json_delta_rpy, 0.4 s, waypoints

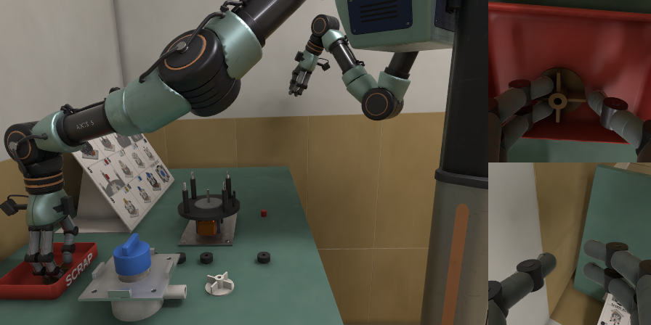R 506 -231 312, 54 0 -84, -68 58 -44, 24, tips 0 -21 145, 12 20 146, -12 20 146. L 422 628 25, 0 1 -100, 67 -74 -1, 31, tips 0 25 145, 12 -23 147, -12 -22 147. Base. Camera -220 773 349, 68 -69 -24, -72 -70 -3

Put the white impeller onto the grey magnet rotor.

{"right": {"position": {"x": -0.1, "y": -0.1, "z": 0.1}, "thumb": {"thumb_x": 0.0, "thumb_y": -0.7, "thumb_z": -0.2}, "index": {"index_x": 0.0, "index_y": 0.3, "index_z": 0.0}, "middle": {"middle_x": 0.0, "middle_y": 0.3, "middle_z": 0.1}}, "left": {"position": {"x": -0.2, "y": 0.2, "z": 4.4}, "grip": 0.27, "thumb": {"thumb_x": 0.0, "thumb_y": 1.2, "thumb_z": 0.0}, "index": {"index_x": 0.0, "index_y": -1.7, "index_z": 0.0}, "middle": {"middle_x": 0.0, "middle_y": -2.9, "middle_z": -0.1}}, "base": {"forward": -0.2, "left": 0.0, "turn_left": 0.0}}
